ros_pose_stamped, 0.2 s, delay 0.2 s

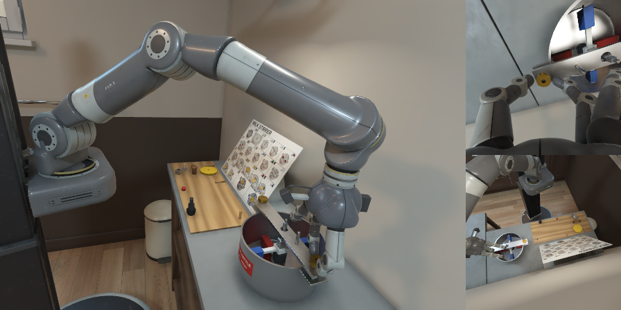R 436 -586 160, 0 0 -100, 64 77 0, 36, tips 0 -31 175, 30 122 159, 0 29 178, -30 124 157. Camera 24 -788 525, 58 73 -36, 80 -59 9
pose: {position: {x: 0.4363, y: -0.5856, z: 0.1595}, orientation: {x: -0.340, y: -0.941, z: 0.001, w: 0.001}}
gripper: {position: 0.0360}
thumb: {thumb_x: 0.0000, thumb_y: -0.0307, thumb_z: 0.1755}
index: {index_x: 0.0303, index_y: 0.1220, index_z: 0.1594}
middle: {middle_x: 0.0000, middle_y: 0.0286, middle_z: 0.1781}
ring: {ring_x: -0.0303, ring_y: 0.1243, ring_z: 0.1572}

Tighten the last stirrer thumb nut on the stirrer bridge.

pose: {position: {x: 0.4365, y: -0.5854, z: 0.1597}, orientation: {x: -0.389, y: -0.921, z: 0.001, w: 0.001}}
gripper: {position: 0.0271}
thumb: {thumb_x: 0.0000, thumb_y: -0.0272, thumb_z: 0.1754}
index: {index_x: 0.0303, index_y: 0.1250, index_z: 0.1564}
middle: {middle_x: 0.0000, middle_y: 0.0242, middle_z: 0.1781}
ring: {ring_x: -0.0303, ring_y: 0.1240, ring_z: 0.1574}
